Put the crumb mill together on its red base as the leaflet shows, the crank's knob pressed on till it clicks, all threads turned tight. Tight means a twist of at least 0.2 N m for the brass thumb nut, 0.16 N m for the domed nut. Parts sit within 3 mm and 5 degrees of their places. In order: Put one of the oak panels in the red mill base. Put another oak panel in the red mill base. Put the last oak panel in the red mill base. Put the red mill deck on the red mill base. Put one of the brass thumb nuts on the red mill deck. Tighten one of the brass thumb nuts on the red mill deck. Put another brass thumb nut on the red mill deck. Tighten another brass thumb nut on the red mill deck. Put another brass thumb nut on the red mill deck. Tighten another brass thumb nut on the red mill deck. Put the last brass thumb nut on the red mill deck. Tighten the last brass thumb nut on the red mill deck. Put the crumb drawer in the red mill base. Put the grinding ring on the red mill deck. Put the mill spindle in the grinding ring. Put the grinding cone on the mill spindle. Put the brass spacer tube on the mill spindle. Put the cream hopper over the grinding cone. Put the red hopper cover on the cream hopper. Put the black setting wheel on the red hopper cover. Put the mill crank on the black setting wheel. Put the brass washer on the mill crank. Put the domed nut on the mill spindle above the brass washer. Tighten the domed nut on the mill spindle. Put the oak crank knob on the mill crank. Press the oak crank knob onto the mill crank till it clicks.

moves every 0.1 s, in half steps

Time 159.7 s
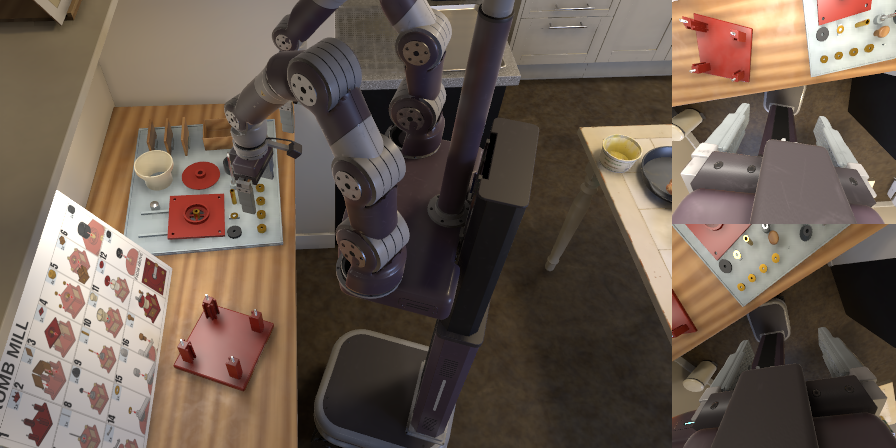C551 R476742529501600500529500596094e521635511 L457739465499600500529500596094e496635430

R502498499500500500460 L502498499
R503500500500502500460
R505504506500508500460
R509512518500518500472
R513522533501530502500
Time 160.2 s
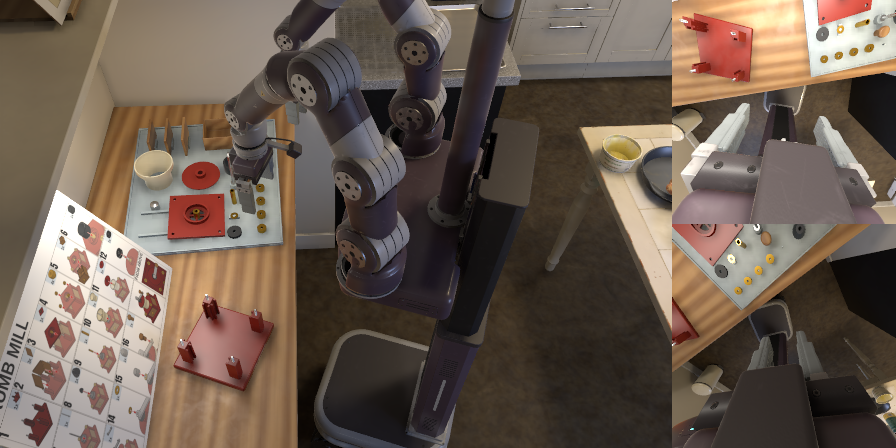C551 R477744532501600500539500592036e520636512 L457739464499600500529500596094e496635430

R521534550501546502500
R526544566500560500500
R530552578500572500500
R533558585503578500500
R534560590503578500500
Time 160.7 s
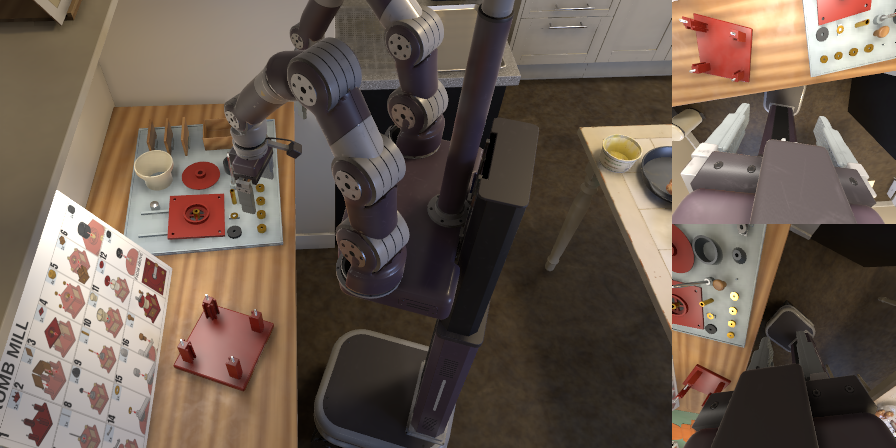C551 R484759552500600499586500551036e514642525 L457739465499600500529500596094e496635430

R536562589503578500500
R536560589503576500500
R536558589503574500500
R537558590503574500500
R536558589503572500500
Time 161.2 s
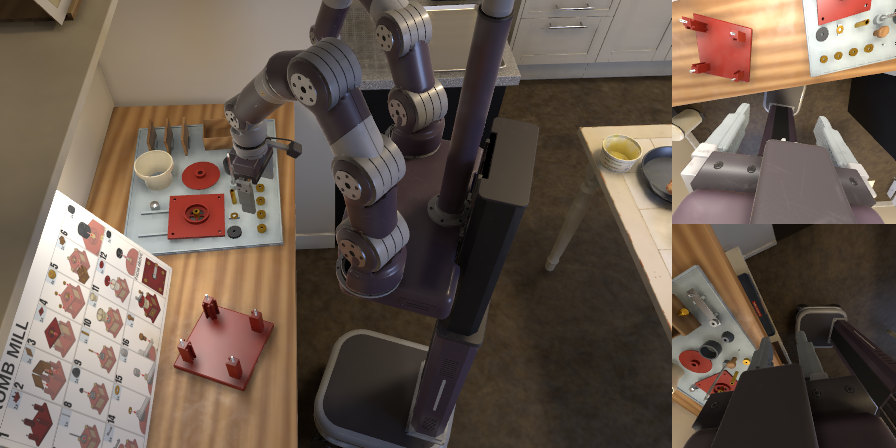C551 R493776577500600498598500481036e513656547 L457739465499600500529500596094e496635430

R536560589503572500500
R536558589503568498500
R533556585503566498500
R531552580503560500500
R528544569503550500500
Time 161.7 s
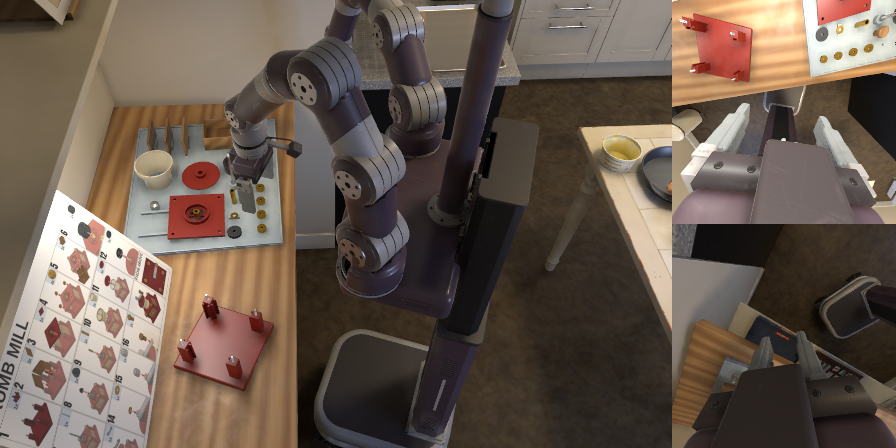C551 R501791599500600498573499431036e517674564 L457739465499600500529500596094e496635430

R523534553503540500500
R515522536503528500500
R509512521503516500500
R505504509
hold
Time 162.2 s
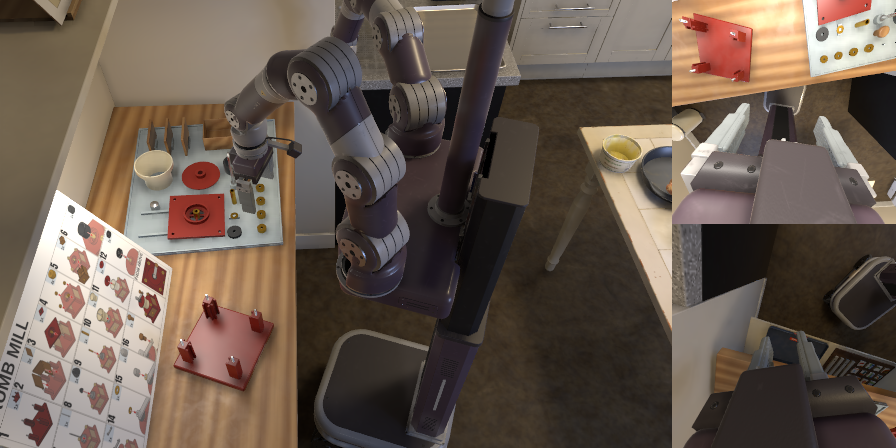C551 R505797608500600499555500417036e519683570 L457739465499600500529500596094e496635430

hold
hold
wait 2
R502496496
R502494496
hold
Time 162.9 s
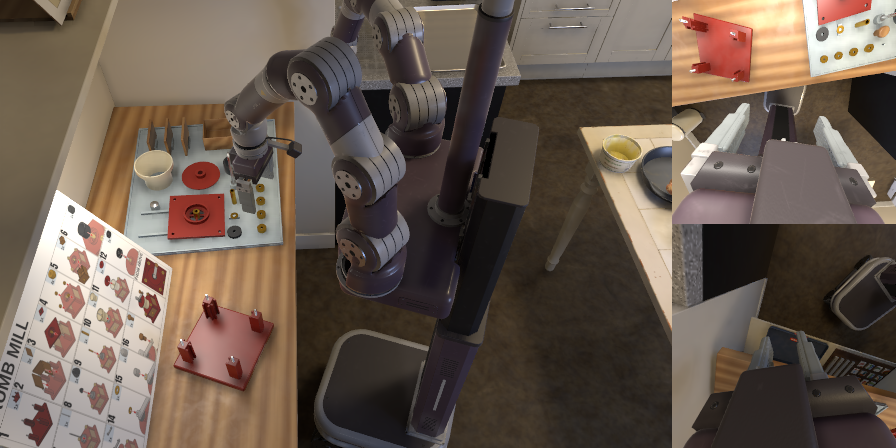C551 R505797608500600500555500417036e519682570 L457739465499600500529500596094e496635430

hold
hold
B500499502
B498496508
B497492515
B495487523
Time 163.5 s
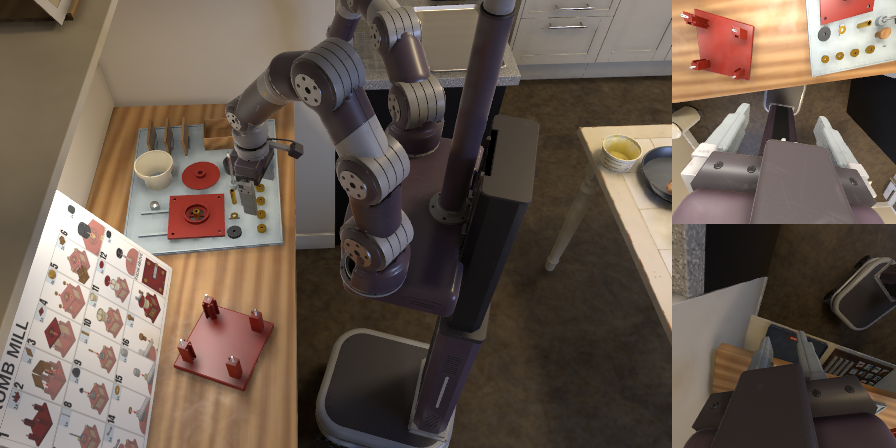C551 R502796608500600500557500418036e518682571 L457739464499600500527500596094e497635431

B494483530
B493480537
B492476544
B490472551
B490469557
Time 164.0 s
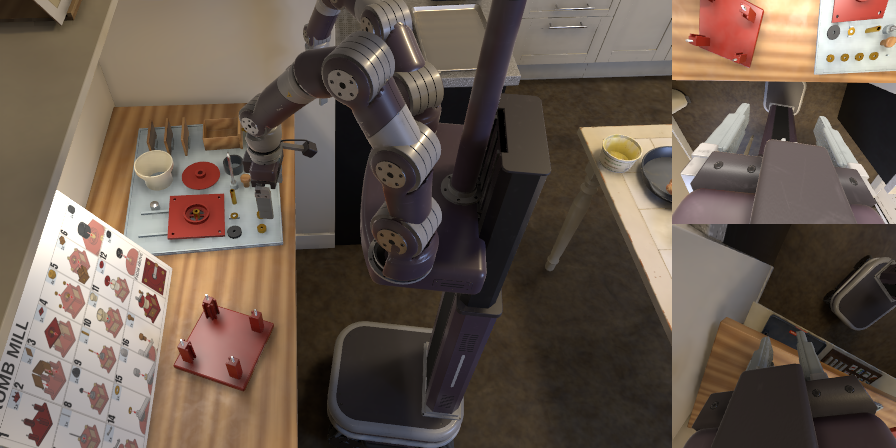C551 R484797611500600500571500429036e507682576 L465739461499600500509500600094e509635434

B489466562
B488463567
B488461570
B487459574
B487458577
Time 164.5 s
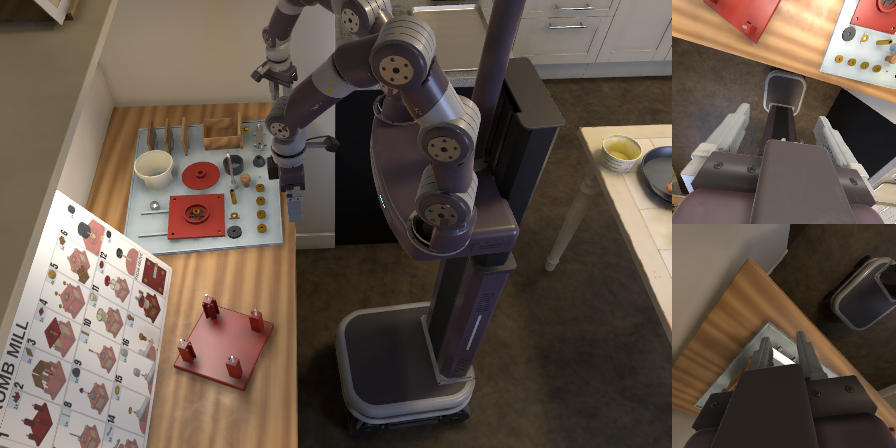C551 R455797608500600500587500451036e487682580 L477739459499600500482500598094e526635444

B487456580
B486456581
B486456581
B486455581
B486455580
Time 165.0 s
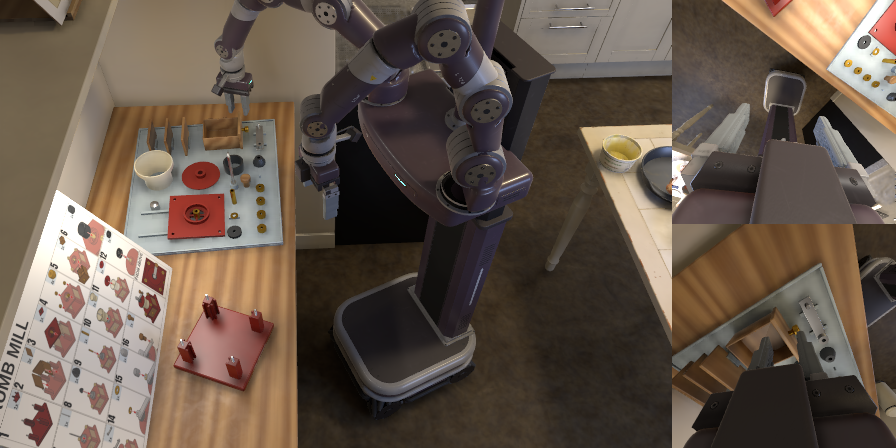C551 R424797595500600500598500480036e463682579 L491739460499600500453500588094e542635461

L502500499 B487456579
B487457577
B487460574
B488462571
B489464566
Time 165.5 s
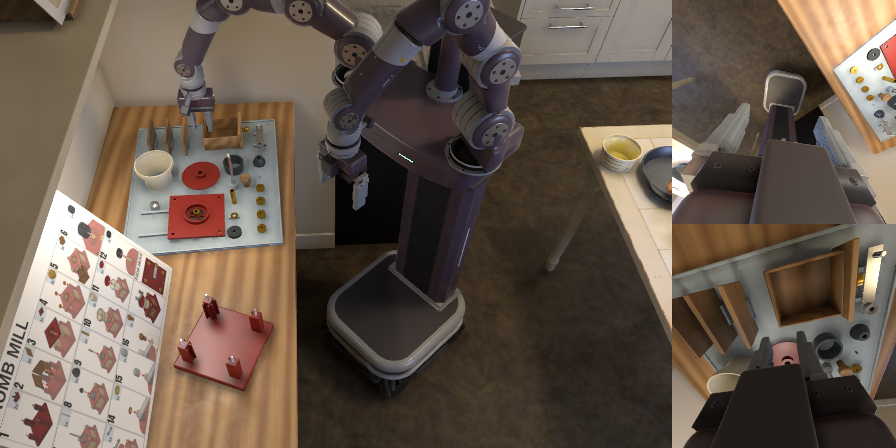C551 R400797576500600500600500509036e442682571 L503739465500600499430500571094e552635481

B489466561
B489468557
B490472551
R503498500 B492476544
B493480537
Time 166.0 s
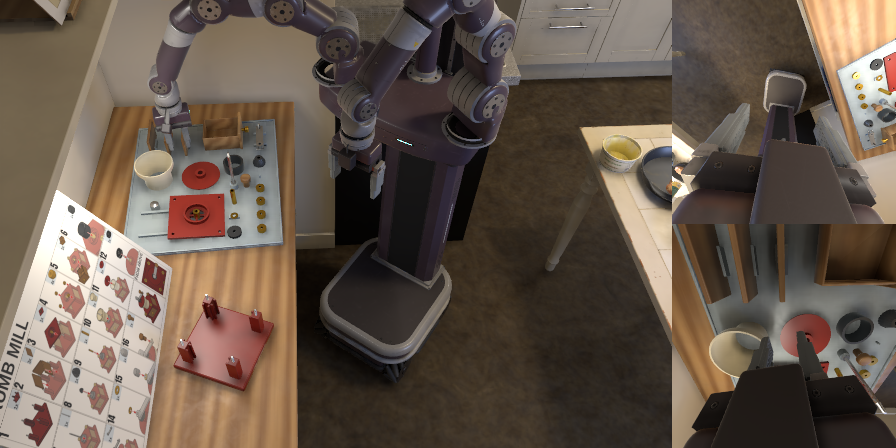C551 R387797559500600500596500529036e429682561 L510739471500600499417500556094e555635497

B494484530
B496488523
B497492516
B498496508
hold
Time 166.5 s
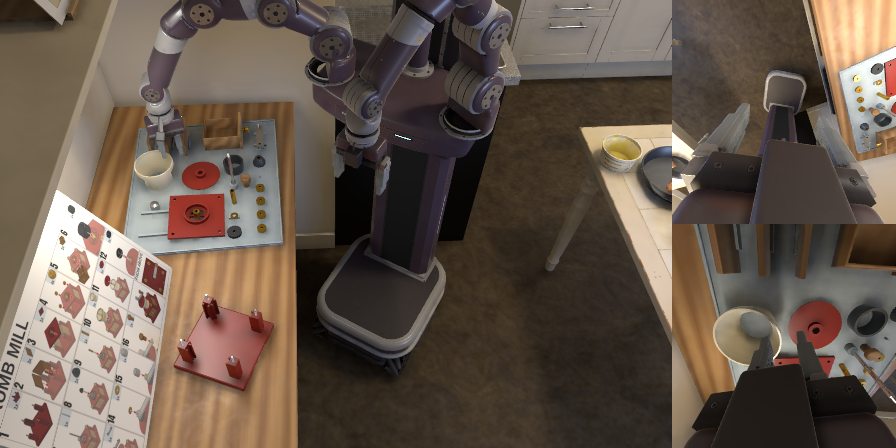C551 R384797552500600500594500535036e425682557 L512739472500600499413500550094e555635502

hold
hold
hold
hold
R498498507
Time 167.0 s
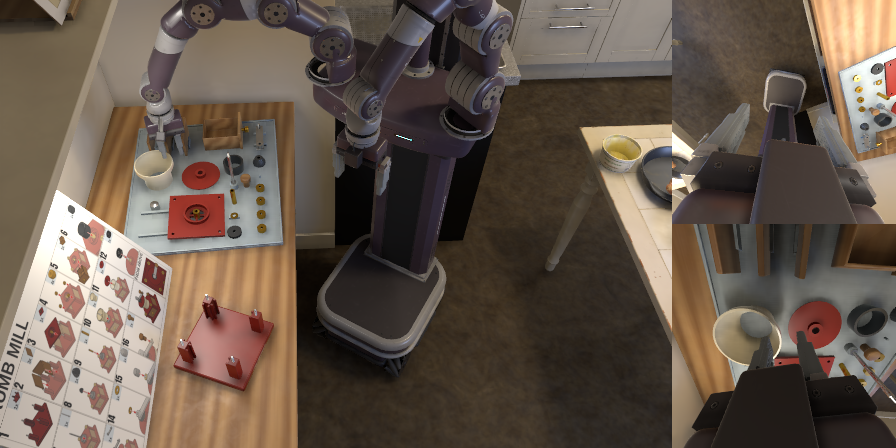C551 R384797552500600500594500535036e425682557 L512739472500600499413500550094e555635502

R494496512500502500500
R483496523500508500500
R469498539500512500500
R454498556500514500500
R444498569501516502500
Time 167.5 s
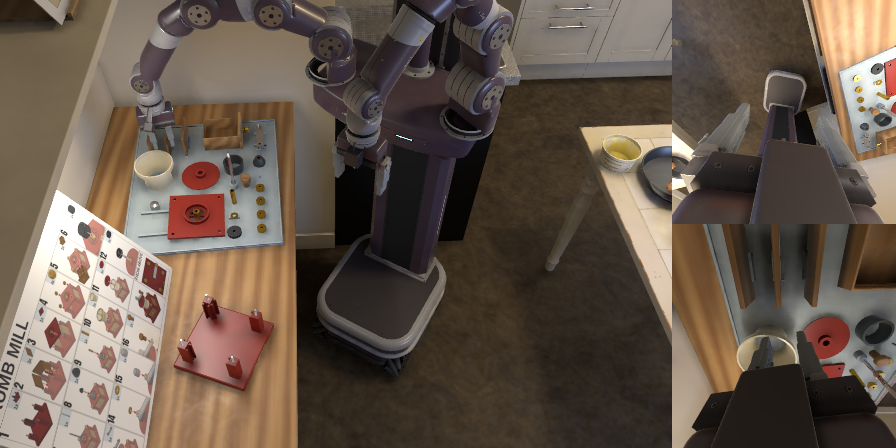C551 R375797563501600500597499525036e422686563 L513739472500600499413500550094e555635502

R439498575501516502500
R440498572501516502500
R450498559500514503500
R464498545500510503500
R478498530
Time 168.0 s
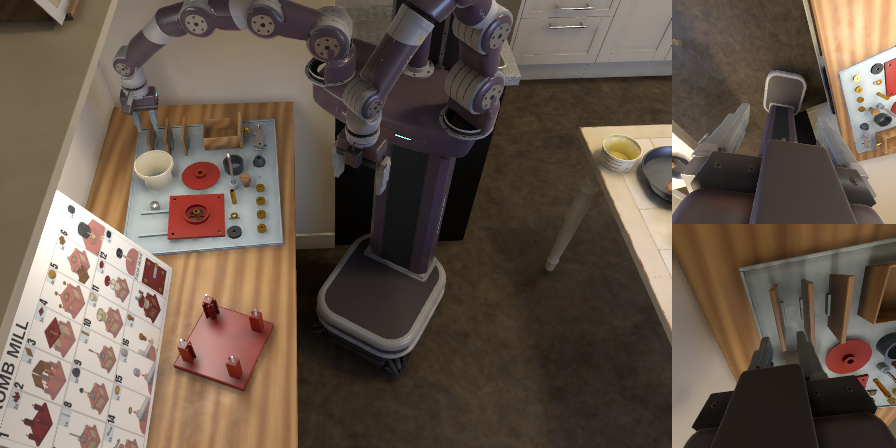C551 R361797579500600499599500513036e418699573 L512739472500600499413500550094e555635502

R489498516501502502500
hold
R501498502
hold
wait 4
R505504504
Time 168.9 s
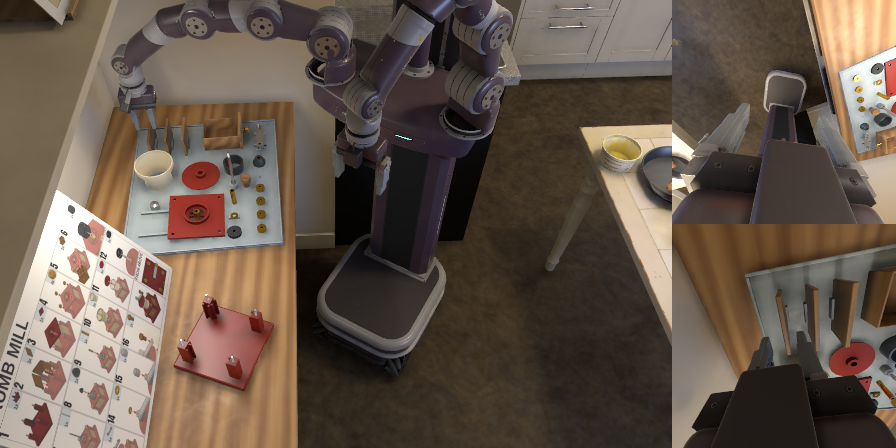C551 R360797580500600500599500513036e418701574 L513739472500600499413500550094e555635502

R505512506500502500500
R503526510
R501536512500502500500
R503540508
R502534503
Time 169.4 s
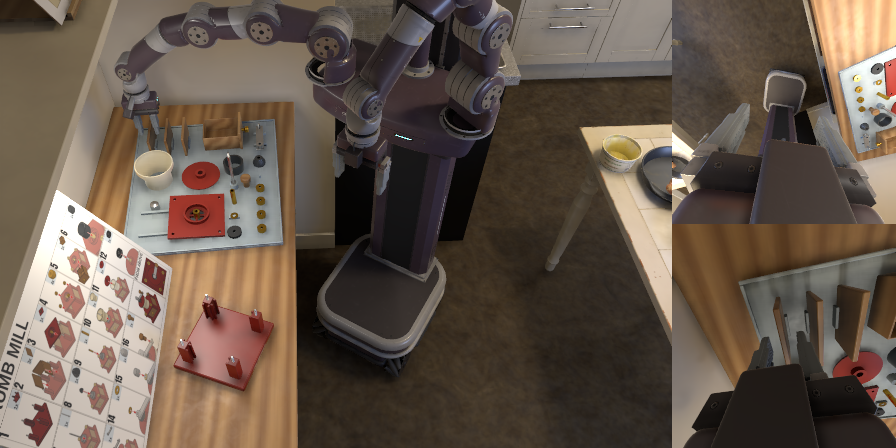C551 R360805582501600500599499511036e418709575 L512739472500600499413500550094e555635502

R503520500
R502508499
R504502499
hold
hold
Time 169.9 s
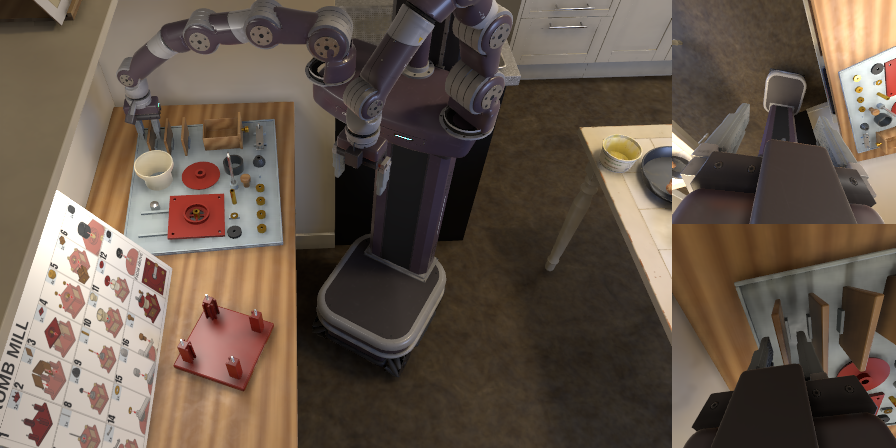C551 R360809582500600500599500511036e418712575 L513739472500600499413500550094e555635502

R503498500500500500464
hold
hold
hold
R503494500
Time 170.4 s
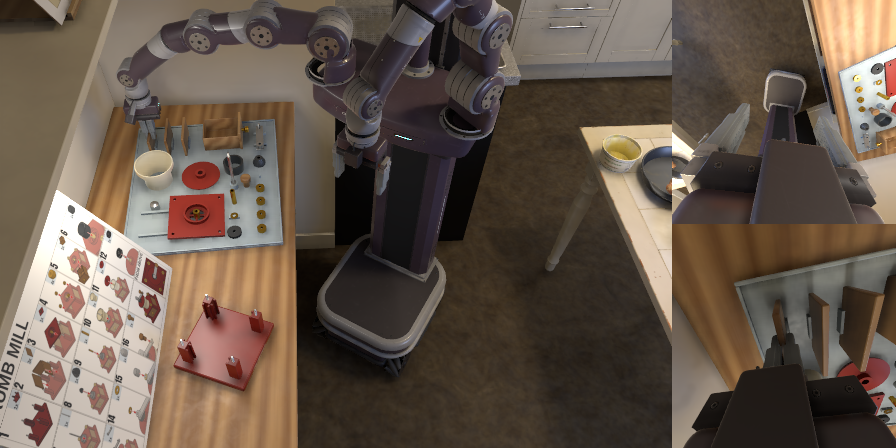C551 R360809582500600500599500511007e418712575 L513739472500600499413500550094e555635502

R503490500
R503482500
R506470501
R506450495
R513432485500498500500
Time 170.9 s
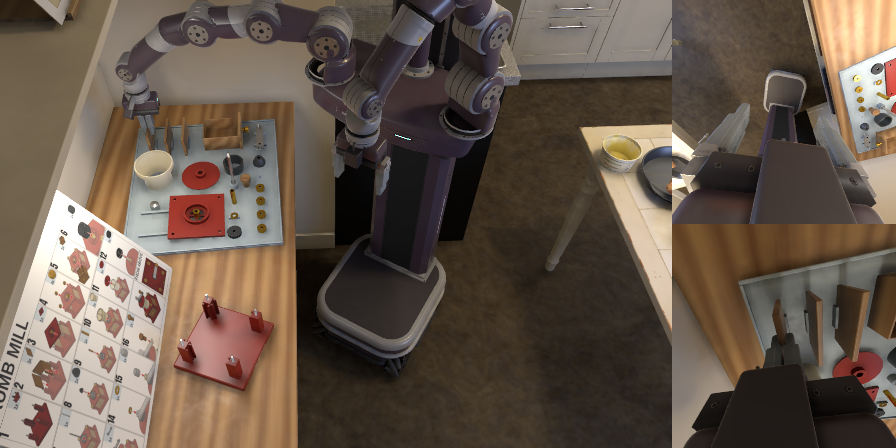C551 R361804582500600500599500511007e418705575 L512739472500600499413500550094e555635502

R523420467500494500500
R534418449499490498500
R546432429499486498500
R557460410500480497500
R564482397500478497500
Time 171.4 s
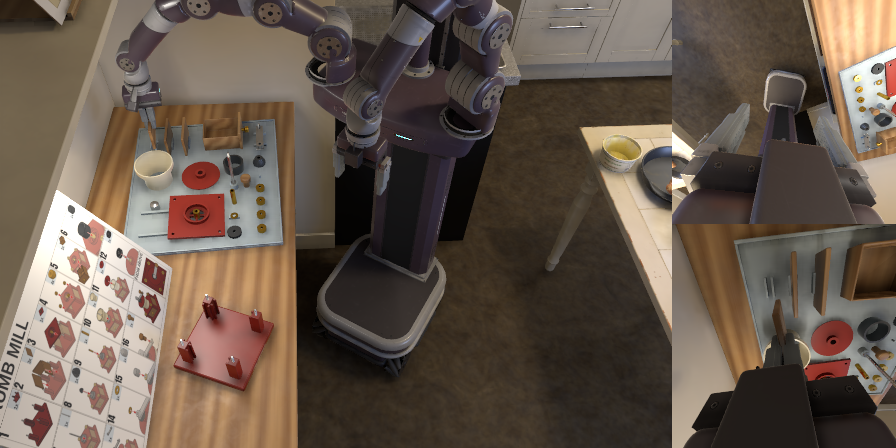C551 R370785566500600500597500523007e423681565 L513739472500600499413500550094e555635502

R565490391499476498500
R565492391499474498500
R565492394499472498500
R566492396499472498500
R566492393497472500500
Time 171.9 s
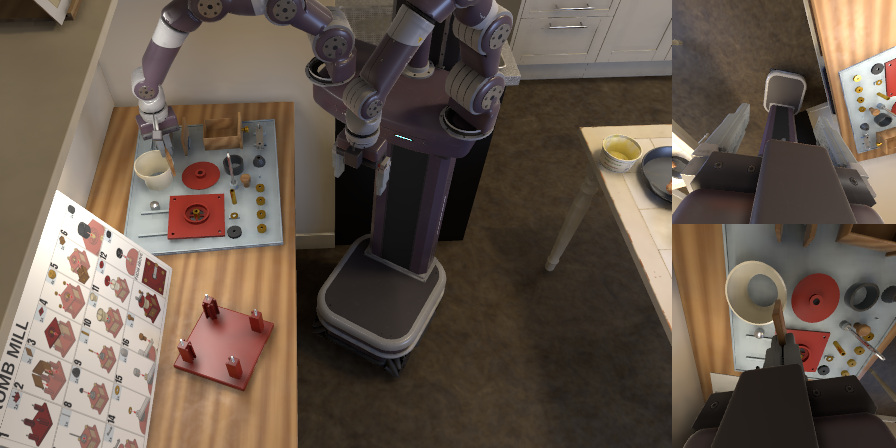C551 R387783536500600501589500546007e431672548 L513739472500600499413500550094e555635502

R566492393497470500500
R566490393499470498500
R566492393499470498500
R566492393499468498500
R566492396499468498500
